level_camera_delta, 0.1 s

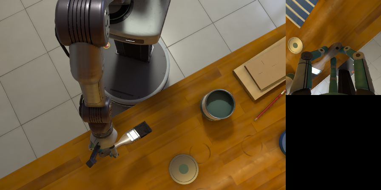R -116 842 -32, -1 90 -44, -68 32 66, 27, tips 0 -22 123, 17 10 122, -17 10 121. Camera 1915, -1 99 16, 100 1 0

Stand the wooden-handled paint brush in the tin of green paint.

R550481507487475506485t500510496i495492497m503494498
